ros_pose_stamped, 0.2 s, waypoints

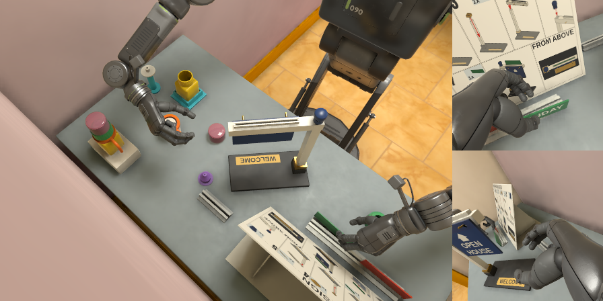R 552 -233 1037, -51 75 -42, 83 56 -1, 45, tips 15 17 125, 23 77 125, 6 76 125, -10 41 66, -22 39 60. L 505 251 921, -7 -42 -91, -99 16 0, 34, tips 15 -22 124, 24 -71 125, 6 -71 125, -10 -40 67, -22 -39 60. Base. Camera 852 111 1826, -34 -26 -90, -59 81 0
right_pose: {position: {x: 0.5524, y: -0.2332, z: 1.0374}, orientation: {x: -0.397, y: -0.745, z: -0.248, w: 0.476}}
right_gripper: {position: 0.0446}
right_thumb: {thumb_x: 0.0149, thumb_y: 0.0171, thumb_z: 0.1245}
right_index: {index_x: 0.0234, index_y: 0.0769, index_z: 0.1251}
right_middle: {middle_x: 0.0062, middle_y: 0.0765, middle_z: 0.1251}
right_ring: {ring_x: -0.0097, ring_y: 0.0406, ring_z: 0.0656}
right_little: {little_x: -0.0217, little_y: 0.0392, little_z: 0.0595}
left_pose: {position: {x: 0.5051, y: 0.2511, z: 0.9205}, orientation: {x: 0.632, y: -0.744, z: 0.139, w: 0.165}}
left_gripper: {position: 0.0335}
left_thumb: {thumb_x: 0.0152, thumb_y: -0.0224, thumb_z: 0.1241}
left_index: {index_x: 0.0238, index_y: -0.0713, index_z: 0.1251}
left_middle: {middle_x: 0.0065, middle_y: -0.0706, middle_z: 0.1248}
left_ring: {ring_x: -0.0097, ring_y: -0.0401, ring_z: 0.0665}
left_little: {little_x: -0.0216, little_y: -0.0391, little_z: 0.0600}
base: {forward: 0.0000, left: 0.0000, turn_left: 0.000}

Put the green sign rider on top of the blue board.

right_thumb: {thumb_x: 0.0147, thumb_y: 0.0173, thumb_z: 0.1245}
right_index: {index_x: 0.0233, index_y: 0.0770, index_z: 0.1251}
right_ring: {ring_x: -0.0098, ring_y: 0.0404, ring_z: 0.0658}
right_little: {little_x: -0.0215, little_y: 0.0392, little_z: 0.0596}
left_pose: {position: {x: 0.5050, y: 0.2508, z: 0.9187}, orientation: {x: 0.632, y: -0.744, z: 0.139, w: 0.165}}
left_gripper: {position: 0.0336}
left_thumb: {thumb_x: 0.0153, thumb_y: -0.0232, thumb_z: 0.1241}
left_index: {index_x: 0.0238, index_y: -0.0704, index_z: 0.1251}
left_middle: {middle_x: 0.0065, middle_y: -0.0699, middle_z: 0.1249}
left_ring: {ring_x: -0.0097, ring_y: -0.0409, ring_z: 0.0661}
left_little: {little_x: -0.0215, little_y: -0.0391, little_z: 0.0601}
